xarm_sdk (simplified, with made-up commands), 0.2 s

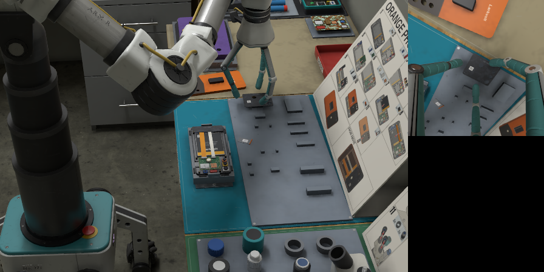R 518 5 29, 0 0 -100, 100 4 0, 59, tips 0 -36 200, 31 18 199, -31 18 199. Base. Camera 343 -1325 958, 3 78 -62, 100 -5 0
arm.set_servo_cartesian([518.2, 4.9, 29.0, -180.0, 0.1, 92.2])
arm.set_gripper_position(289)
arm.move_thumb(0.0, -36.4, 199.5)
arm.move_index(31.2, 18.2, 199.3)
arm.move_middle(-31.2, 17.6, 199.1)
base.move(0.0, 0.0, 0.0)

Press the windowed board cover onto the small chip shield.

arm.set_servo_cartesian([518.4, 5.0, 26.8, -179.9, 0.1, 92.2])
arm.set_gripper_position(290)
arm.move_thumb(0.0, -36.0, 199.6)
arm.move_index(31.4, 17.9, 199.0)
arm.move_middle(-31.6, 17.7, 199.1)
